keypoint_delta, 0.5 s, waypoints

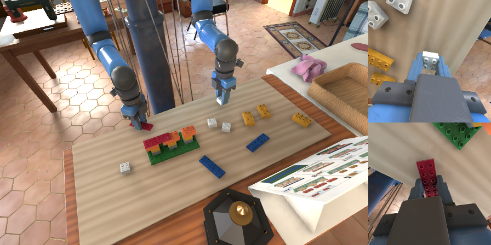R -219 583 513, 0 100 0, -36 0 -93, 31. L 120 576 625, 0 100 0, -48 0 88, 30. Base. Camera 1432, -6 75 66, 100 7 0

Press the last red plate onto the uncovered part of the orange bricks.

R503489498490500472512501528 L500500500515500473486500526 B500500500
